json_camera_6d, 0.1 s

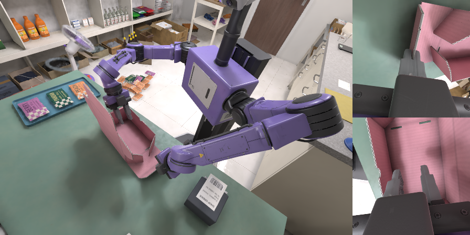R -225 6 728, 18 85 49, -71 46 -53, 32. L -63 192 656, -41 35 84, -57 -82 7, 2. Base. Camera 1502, 14 -65 -74
{"right": {"position": [-0.225, 0.006, 0.728], "rotation": [0.679, 0.254, -0.689, -0.712, 0.458, -0.532], "gripper": 0.032}, "left": {"position": [-0.063, 0.192, 0.656], "rotation": [-0.718, 0.449, -0.531, -0.565, -0.822, 0.069], "gripper": 0.002}, "base": [0.000, 0.000, 0.000]}

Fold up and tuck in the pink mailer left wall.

{"right": {"position": [-0.174, 0.051, 0.694], "rotation": [0.687, 0.284, -0.669, -0.711, 0.454, -0.537], "gripper": 0.032}, "left": {"position": [-0.063, 0.192, 0.657], "rotation": [-0.719, 0.450, -0.530, -0.567, -0.821, 0.071], "gripper": 0.000}, "base": [0.000, 0.000, 0.000]}
